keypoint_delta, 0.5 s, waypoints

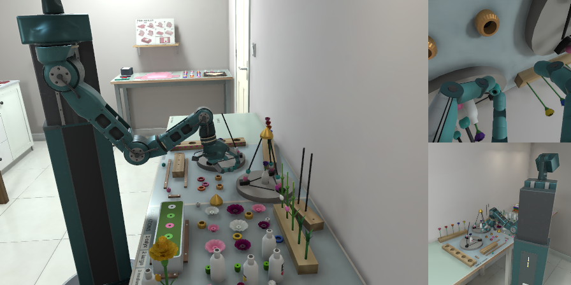R 54 552 1161, 57 73 38, 41 -65 64, 45, tips 0 -16 153, 52 30 153, -15 9 153. Base. Camera 620, -1 36 93, 100 3 0

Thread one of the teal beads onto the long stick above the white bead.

R499501582519485502533498434t500508498i500500500m513492493 B500500500
